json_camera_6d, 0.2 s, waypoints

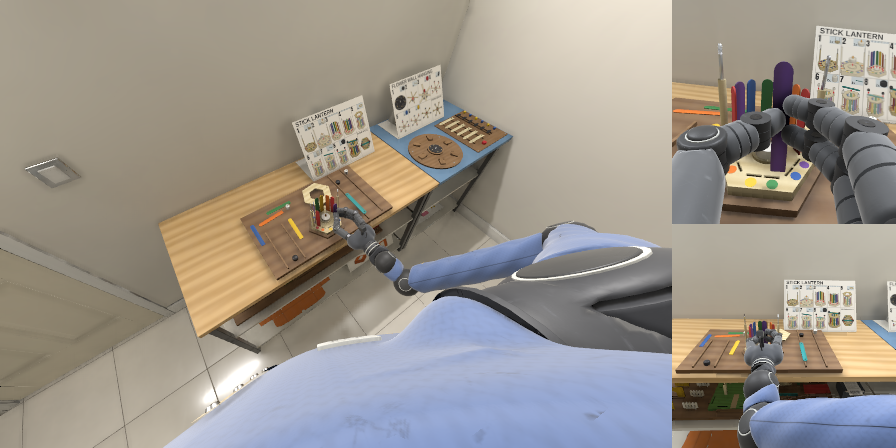R 13 -35 943, -61 -64 47, 79 -52 31, 0, tips 0 -10 177, 15 8 178, -15 9 178. Base. Head -20 55. Camera 895, 0 -57 -82
{"arm": {"position": [0.013, -0.035, 0.943], "rotation": [-0.047, -0.565, -0.824, 0.793, -0.522, 0.313], "gripper": 0.000, "thumb": [0.000, -0.010, 0.177], "index": [0.015, 0.008, 0.178], "middle": [-0.015, 0.009, 0.178]}, "base": [0.000, 0.000, 0.000], "head": [-0.346, 0.962]}

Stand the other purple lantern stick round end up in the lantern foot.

{"arm": {"position": [0.007, -0.028, 0.954], "rotation": [-0.012, -0.572, -0.820, 0.817, -0.479, 0.322], "gripper": 0.000, "thumb": [0.000, -0.002, 0.173], "index": [0.015, 0.003, 0.176], "middle": [-0.015, 0.003, 0.175]}, "base": [0.000, 0.000, 0.000], "head": [-0.344, 0.961]}
